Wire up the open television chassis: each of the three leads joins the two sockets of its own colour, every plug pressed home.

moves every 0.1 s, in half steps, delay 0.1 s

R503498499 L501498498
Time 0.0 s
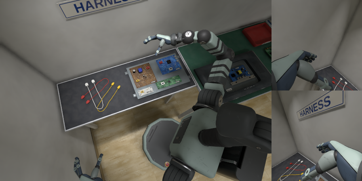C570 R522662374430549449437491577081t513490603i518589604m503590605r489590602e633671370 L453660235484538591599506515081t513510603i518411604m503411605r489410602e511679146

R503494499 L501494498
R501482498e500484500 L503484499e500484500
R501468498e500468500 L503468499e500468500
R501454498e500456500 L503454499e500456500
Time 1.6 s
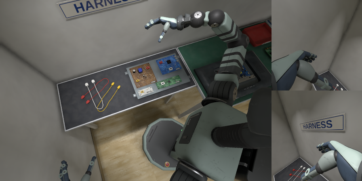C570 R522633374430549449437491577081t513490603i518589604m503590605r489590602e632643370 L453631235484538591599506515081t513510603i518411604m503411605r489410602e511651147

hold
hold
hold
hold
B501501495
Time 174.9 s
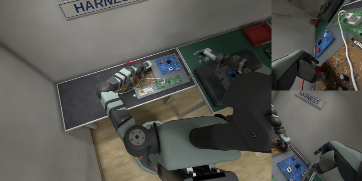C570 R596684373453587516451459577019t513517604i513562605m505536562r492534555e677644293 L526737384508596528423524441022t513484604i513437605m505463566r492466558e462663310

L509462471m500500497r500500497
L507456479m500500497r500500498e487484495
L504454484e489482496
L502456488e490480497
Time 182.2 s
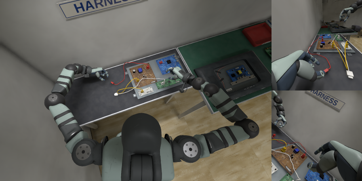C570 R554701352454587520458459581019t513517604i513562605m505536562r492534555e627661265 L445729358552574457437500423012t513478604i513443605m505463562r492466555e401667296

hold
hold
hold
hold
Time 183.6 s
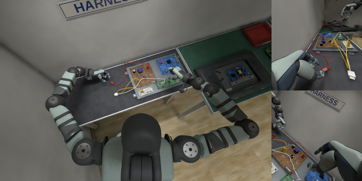C570 R554700352454587520458459581019t513517604i513562605m505536562r492534555e627661265 L450733358554574460440500420012t513478604i513443605m505463562r492466555e400670295

L528532499500494500500
L520536497500496500500
L513536498
L504524497
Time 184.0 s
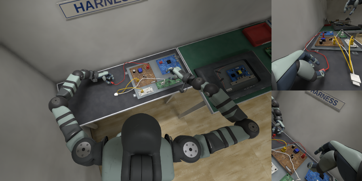C570 R554700352454587520458459581019t513517604i513562605m505536562r492534555e627661265 L455740358555574462443500418012t513478604i513443605m505463562r492466555e401675295

L501510498
hold
L499498497
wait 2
L494500494500502500500
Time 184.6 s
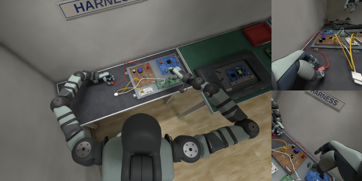C570 R554700352454587520458459581019t513517604i513562605m505536562r492534555e627661265 L456743358555574462443500418012t513478604i513443605m505463562r492466555e402677295

L490502490500504500500
L491502488
L492500486
L491498484
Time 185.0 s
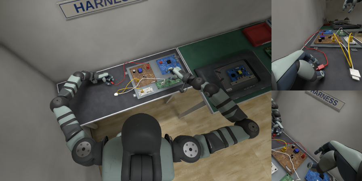C570 R554700352454587520458459581019t513517604i513562605m505536562r492534555e627661265 L454743357554574461442500419012t513478604i513443605m505463562r492466555e402677295

L489498483
L488500484
L488500484
L492500489
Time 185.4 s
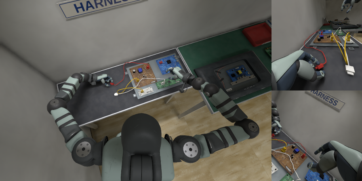C570 R554700352454587520458459581019t513517604i513562605m505536562r492534555e627661265 L452743354554574461442500419012t513478604i513443605m505463562r492466555e399676292

hold
Li499500500
hold
hold
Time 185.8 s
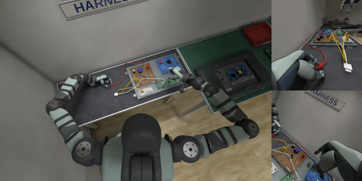C570 R554700352454587520458459581019t513517604i513562605m505536562r492534555e627661265 L451743353554574461442500419012t513478604i513443605m505463562r492466555e398676291

L499500497
L497500496
L498502495
hold
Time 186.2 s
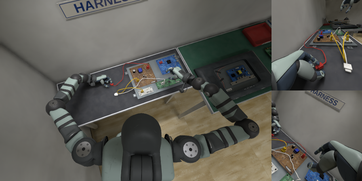C570 R554700352454587520458459581019t513517604i513562605m505536562r492534555e627661265 L451743353554574461442500419012t513478604i512443605m505463562r492466555e398676291

L499504497i500500501
L499498497
L499498497
hold
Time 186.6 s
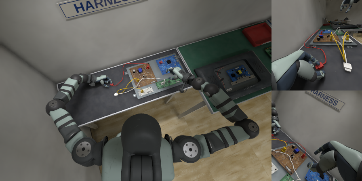C570 R554700352454587520458459581019t513517604i513562605m505536562r492534555e627661265 L451744353555574461442500419012t513478604i513444605m505463562r492466555e398676291

hold
hold
Li500500499
R488502498499504502500
R452516501496512503500
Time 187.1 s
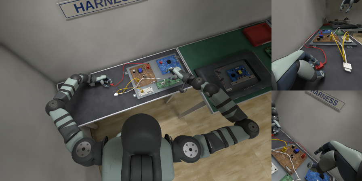C570 R554700352454587520459459581019t513517604i513562605m505536562r492534555e627661265 L451744352554574461442500419012t513478604i513444606m505463562r492466555e398676291

R417528502493520505500
R399532502492524507500
R398532499492526511500 Li499499500
R400532496492526514500
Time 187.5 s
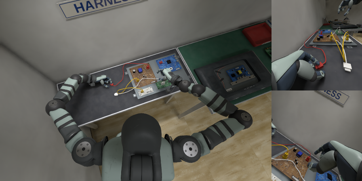C570 R537706353454586522472462588019t513517604i513562605m505536562r492534555e623662275 L451744352554574461442500419012t513478604i513444605m505463562r492466555e398676291

R403530495492526514500e443530583
R404532493491526516500e434534583
R402532492492526519500e425536580
R403532490491528520500e416540575 Li500499501
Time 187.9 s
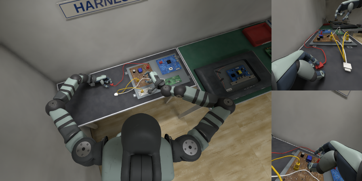C570 R516713352449582526494466594019t513517604i513562605m505536562r492534555e612667292 L451744352554574461442500419012t513478604i512444605m505463562r492466555e398676291

R405528487491528520500e412548566
R406520485491528520500e404556555
R408510484490528522500e401568539
R412504482488528523500e398588520
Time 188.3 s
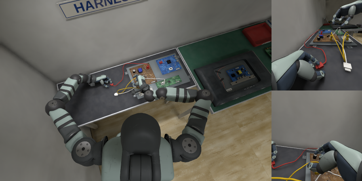C570 R496718350443576532518474595019t513517604i513562605m505536562r492534555e593676306 L451744352554574461442500419013t513478604i513443606m505463562r492466555e398676291

R415504481488528523500e398596504
R417506480489528521500e397582496
R420514479487528520500e400556496 Li500500499
R421526478487528520500e403530498
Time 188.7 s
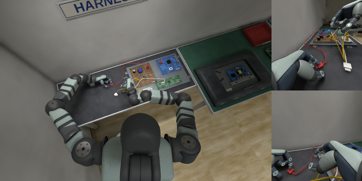C570 R477719346438569537540487591019t513517604i513562605m505536562r492534555e572695308 L451744352554574461442500419013t513478604i513443606m505463562r492466555e398676291

R427542479487526520500e410514499
R438554480489522517500 Li499500500
R454554484491518513500
R478532490
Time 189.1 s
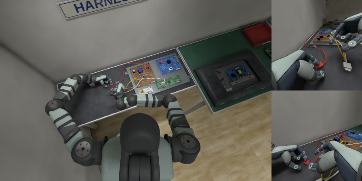C570 R462729342437565542556501583019t513517604i513562605m505536562r492534555e553700307 L451744352555574461442500419012t513478604i513443605m505463562r492466555e398676291

R496510495
R504500497500500500500
Li500501500
R501498498
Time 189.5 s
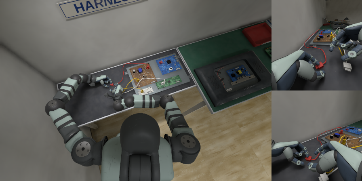C570 R460732342437564543559503581019t513517604i513562605m505536562r492534555e549700307 L451744352554574461442500419012t513478604i512443605m505463562r492466555e398676291

hold
R500500504500498500500
R497506523502492501500i500499500
R493516542503488504500
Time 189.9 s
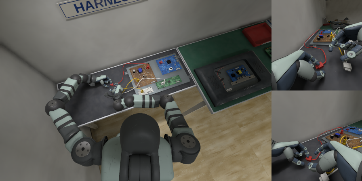C570 R460732342437564543558504581019t513517604i513562605m505536562r492534555e549700307 L451744352554574461442500419012t513478604i512444605m505463562r492466555e398676291

R493524546503484504500
R494532540503484504500
R497542526501490503500 Li500499501
R499542515501496503500
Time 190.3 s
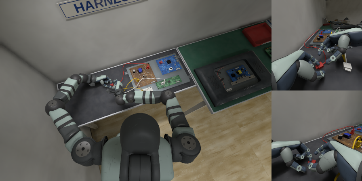C570 R458738352431562537549503587019t513517604i513561605m505536562r492534555e550693311 L451744352554574461442500419012t513478604i513444605m505463562r492466555e398676291

R502524505
R502506501
hold
hold
Li500499499
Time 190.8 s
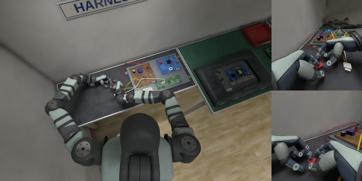C570 R458743353430561536548503588019t513517604i513561605m505536562r492534555e548692311 L451744352555574461442500419012t513478604i513444606m505463562r492466555e398676291

hold
hold
R504498497
Li499500500
R504500497
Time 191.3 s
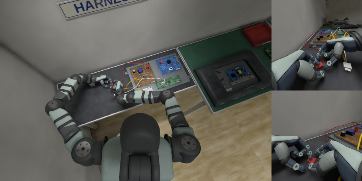C570 R458743353430561536548503588019t513517604i513561605m505536562r492534555e548692311 L451744352554574461442500419013t513478604i513443605m505463562r492466555e398676291

hold
hold
R503498499500498500500
R502502496
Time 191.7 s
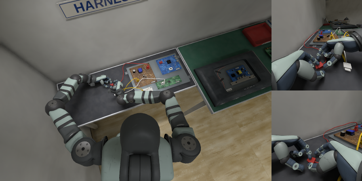C570 R458743353430561536548503588019t513517604i513561605m505536562r492534555e548692311 L451744352554574461442500419012t513478604i512443605m505463562r492466555e398676291

R502508496500498500500
R502510496 Li500500501
R501510498
R501510498
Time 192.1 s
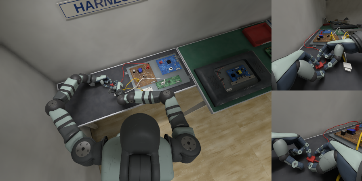C570 R458745353430562535547503588019t513517604i513561605m505536562r492534555e548692311 L451744352554574461442500419012t513478604i512443605m505463562r492466555e398676291

R503510499
R504510497
R501498498
Li500500499
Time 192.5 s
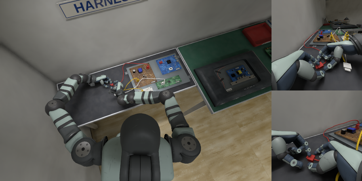C570 R458746353429561535547503588019t513517604i514560605m505536562r492534555e548692311 L451743352554574461442500419012t513478604i513443606m505463562r492466555e398676291

R501498498i499500500
L501498498
hold
hold
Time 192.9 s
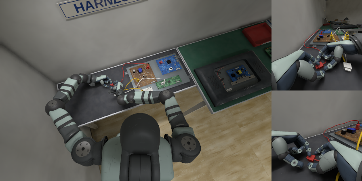C570 R458746353430562535547503588019t513517604i513561606m505536562r492534555e548692311 L451744352554574461442500419012t513478604i513444605m505463562r492466555e398676291

hold
R504500497
R504502497t500501501i500497500
Rt500504501i500494500
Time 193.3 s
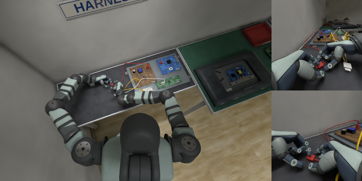C570 R458746353429562535547503588019t513517604i513561606m505536562r492534555e548692311 L450744352554574461442500419012t513478604i513443605m505463562r492466555e398676291

hold
Rt500506500i500493500
Rt500506499i500492499
Rt500506499i500492499
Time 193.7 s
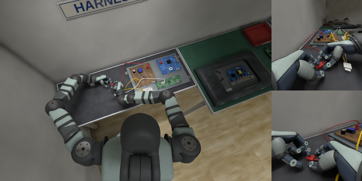C570 R458746353430562535547503588012t513522605i513557606m505536562r492534555e548692311 L451743353554574461442500419012t513478604i513443605m505463562r492466555e398676291

Ri500492499 Li500500501
Rt500500499i500497499
Rt501505499i501492498m500500499r500500499
Rt501511497i502488496m500500497r500500498
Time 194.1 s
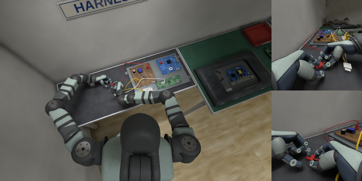C570 R458746353430562535547503588009t512524604i513553606m505536562r492534555e548692311 L451743353554574461442500419012t513478604i513444606m505463562r492466555e398676291

Rt501514497i502486496r500500497
Rm500500497 Li499499500
Rm500500497r500500498
Ri502486495r500500498 Li499499499
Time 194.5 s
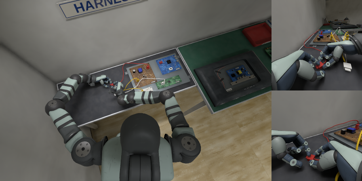C570 R458746353430562535547503588006t513525604i514552606m505536559r492534553e548692311 L450743352554574461442500419012t513478604i513444606m505463562r492466555e398676291

Rt501513496m500500497r500500498
L501496498500502500500
Rm500500497r500500498 L500478500504512502500
R501496498500498500500 L497458501506522506500
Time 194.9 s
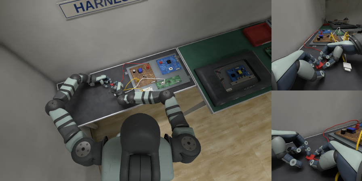C570 R458746353430562535547504588006t513526605i514552606m505537556r492534551e548692311 L450743352554574460440500420012t513478604i512443605m505463562r492466555e398676291

R508478498502494501500 L496446498505526507500
R514458499502490501500t501511497i501487496m500501498r500501498 L493446496503526506500
R521448500502488501500t500508498i500491497 L491446495504526505500
R521448503500488500500t500506499i500493498m500501500r500501499 L492446493504524505500
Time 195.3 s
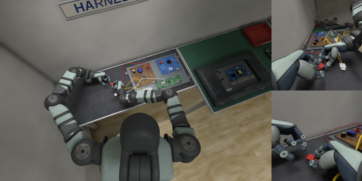C570 R459743352428562532543503590007t513525605i514552606m505537554r492534549e551690312 L449734353544577455428500430012t513478604i512443605m505463562r492466555e401668295

R524452506500488500500m500500501 L489448492504518505500
R525454509500488500500m500500502r500501501 L486450492503510504500
R528456511500488500500r500500501 L485450490
R529456514500490500500 L485452490500502500500
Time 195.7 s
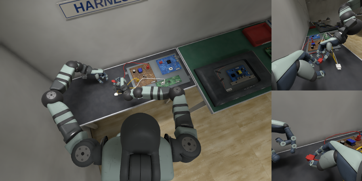C570 R465731354425562525534503594008t513524605i513552606m505537555r492535549e560686314 L445722352536580452420500440012t513478604i512443605m505463562r492466555e402659297

R532460517500494500500 L491470491
R533460518
R535464519
R532468520e527492496
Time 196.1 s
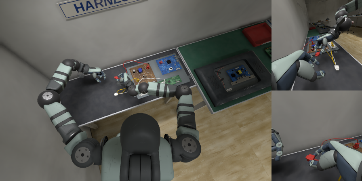C570 R471723358424562522531503595008t513524605i513552606m505538555r492535549e568681314 L443717350536580451419500441012t513478604i512443605m505463562r492466555e401655296

R521478511
hold
L501498498
hold
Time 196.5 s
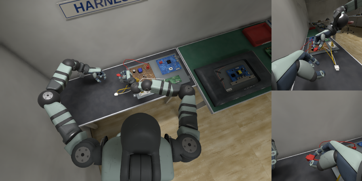C570 R474720360424562522531503595008t513524605i513552606m505538555r492535549e572680314 L443717351536580451419500441012t513478604i512443605m505463562r492466555e401655296

hold
hold
hold
hold
R501490498e500492500 L502490496e506498506
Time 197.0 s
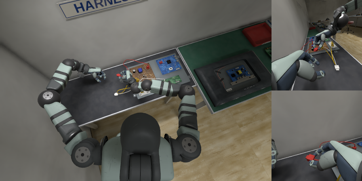C570 R474720360424562522531503595008t513524605i513552606m505538555r492535549e572680314 L443717351536580451419500441012t513478604i512443605m505463562r492466555e401655296

R501474498e500476500 L502474496e506484506
R501458498e499460502 L504458497e506466506
R502448496e499454502 L502448496e505454503
R502446496e500454500 L502446496e505452503
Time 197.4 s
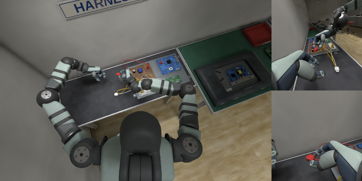C570 R474715360424562522531503595008t513524605i513552606m505538555r492535549e572676314 L443712351536580451419500441012t513478604i512443605m505463562r492466555e401651296

R503448499e500456500 L502450496e504454505
R503456499e500456500 L504456497e506458506
R503468499e500460500 L504466497e506464506
R502482496e500476500 L502482496e506480506
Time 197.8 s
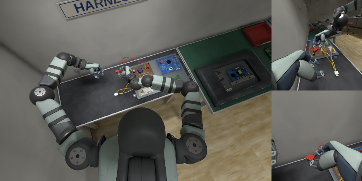C570 R474706360424562522531503595008t513524605i513552606m505538555r492535549e572666314 L443703351536580451419500441012t513478604i512443605m505463562r492466555e401641296

R502494496 L502496496
hold
hold
hold
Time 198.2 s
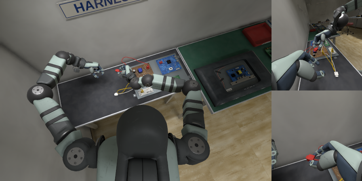C570 R474703360425562522531503595008t513524605i513552606m505538555r492535549e572663314 L443700351536580451419500441012t513478604i512443605m505463562r492466555e401638296

hold
B500499501
B500494504
B501485509
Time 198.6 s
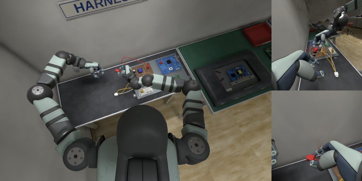C570 R474703360424562522531503595008t513524605i513552606m505538555r492535549e572663314 L443700350536580451419500441012t513478604i512443605m505463562r492466555e401638296

B502475516
B503466522
B503458527
B503450531
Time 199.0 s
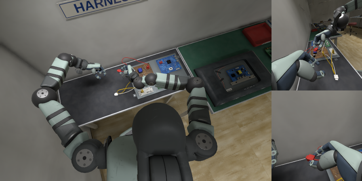C570 R479703360423562518526503597008t513524605i513552606m505538555r492535549e578663318 L448700349538580453423500437012t513478604i512443605m505463562r492466555e408638293

R501498498 B504443536
B506438540
B506434543
B506432544
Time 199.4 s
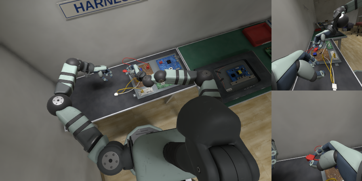C570 R488703359422562510515503599008t513524605i513552606m505538555r492535549e591663328 L459700345543580458430500429012t513478604i512443605m505463562r492466555e424638286

B506430545
B507429546
B507430545
B507432543
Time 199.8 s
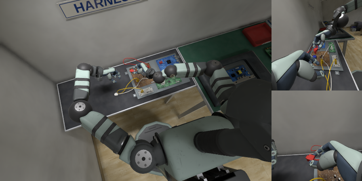C570 R499703360421562501503503600008t513524605i513552606m505538555r492535549e605663343 L472700343548580463439500421012t513478604i512443605m505463562r492466555e446638279

B506436541
B505441539
B504447535
B503454530
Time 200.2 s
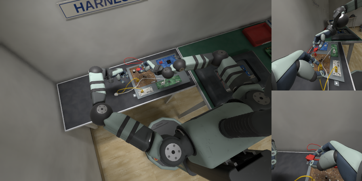C570 R509703363422562491491503600008t512524605i513552606m505538555r492535549e617663359 L485700343552580469449500414012t513478604i512443605m505463562r492466555e467638276

B503461524
B502470519
B501479513
B501489507
